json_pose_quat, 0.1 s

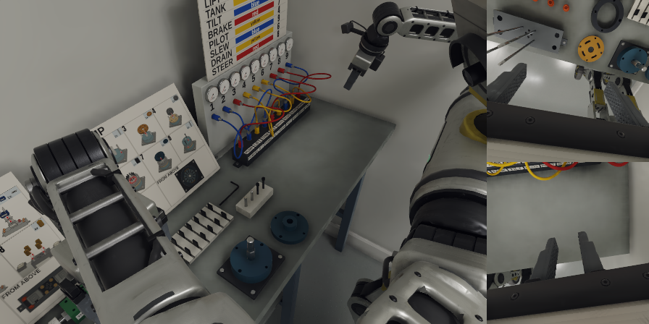R 379 -401 242, 31 -11 -94, 4 -99 13, 30. L 387 406 317, 0 0 -100, 0 -100 0, 110. Base. Camera 117 502 735, 45 -60 -67, -82 -57 -4
{"right": {"position": [0.379, -0.401, 0.242], "rotation": [0.062, 0.985, 0.030, 0.156], "gripper": 0.030}, "left": {"position": [0.387, 0.406, 0.317], "rotation": [0.000, 1.000, 0.000, 0.000], "gripper": 0.110}, "base": [0.000, 0.000, 0.000]}

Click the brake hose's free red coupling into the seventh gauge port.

{"done": true}
